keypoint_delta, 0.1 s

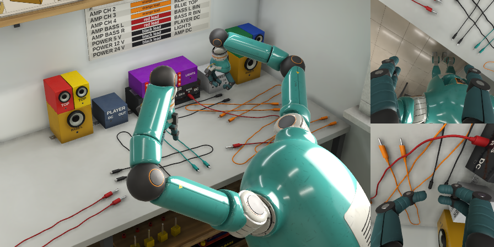R 165 1148 1968, 10 99 13, -74 -1 67, 19, tips 0 -19 129, 12 18 130, -12 18 130. L -46 974 1306, 0 100 0, 44 0 90, 126, tips 0 75 145, 12 -74 147, -12 -74 147. Base. Camera 1231, 1 56 83, 100 -2 0

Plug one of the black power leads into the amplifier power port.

R512504515504499486509499502t500500500i500500500m500499500 L500500500 B500500500
